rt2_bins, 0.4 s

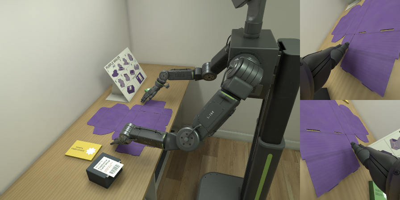R 588 -248 810, -5 -2 -100, 85 53 -5, 25, tips 47 87 62, 22 120 81, 3 129 86, -15 122 82, -34 103 71. L 589 245 810, -4 2 -100, -85 53 5, 25, tips 46 -87 63, 22 -120 81, 3 -128 86, -14 -119 86, -34 -103 72. Base. Camera 145 979 1629, 31 -79 -53, -94 -32 -7

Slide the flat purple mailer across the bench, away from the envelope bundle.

0 128 128 128 128 128 128 178 128 128 128 128 128 128 128 128 128 128 128 128 128 128 128 128 128 128 128 128 128 178 128 128 128 128 128 128 128 128 128 128 128 128 128 128 128 128 128 128
